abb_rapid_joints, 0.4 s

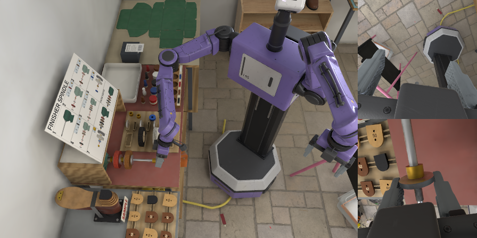R joints 85 29 80 77 48 77 -96, 649 -143 100, 37 -4 -93, -73 -63 -26, 47. L joints 162 -16 -48 87 61 -112 -8, 423 413 492, 0 0 -100, 0 -100 0, 94. Torso joints 790. Camera 1018 396 1347, -40 -42 -82, -68 73 -4
T_ROB_R: MoveAbsJ [85.1,29.0,80.0,77.2,47.6,77.0,-95.7], vmax, fine, tool0;
T_ROB_R: g_MoveTo 47.2;
T_ROB_L: MoveAbsJ [162.0,-16.0,-48.1,87.1,60.6,-112.3,-7.8], vmax, fine, tool0;
T_ROB_L: g_MoveTo 94.0;
Set_torso [790.5];

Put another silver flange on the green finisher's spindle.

T_ROB_R: MoveAbsJ [85.0,29.0,80.0,77.3,47.5,77.0,-95.6], vmax, fine, tool0;
T_ROB_R: g_MoveTo 62.2;
T_ROB_L: MoveAbsJ [162.0,-16.0,-48.1,87.1,60.6,-112.3,-7.9], vmax, fine, tool0;
